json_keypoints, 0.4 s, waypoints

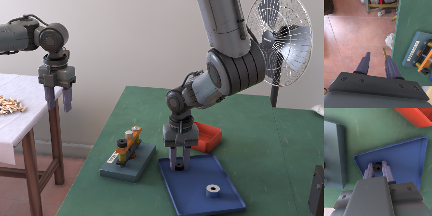R 301 -201 18, 0 0 -100, 42 -91 0, 27. L 284 168 153, 0 0 -100, 0 -100 0, 44. Base. Camera -756 -457 702, 87 26 -42, 30 -95 3
{"right": {"points": [300.6, -200.8, 137.7, 291.2, -179.7, 17.7, 310.6, -222.0, 17.7]}, "left": {"points": [283.9, 167.9, 273.0, 284.3, 135.9, 153.0, 284.1, 200.0, 153.1]}, "base": [0.0, 0.0, 0.000]}

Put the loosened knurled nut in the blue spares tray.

{"right": {"points": [300.2, -201.1, 137.0, 287.9, -174.1, 16.9, 313.0, -228.1, 17.0]}, "left": {"points": [283.9, 167.8, 273.0, 284.4, 135.8, 153.0, 284.1, 199.9, 153.1]}}
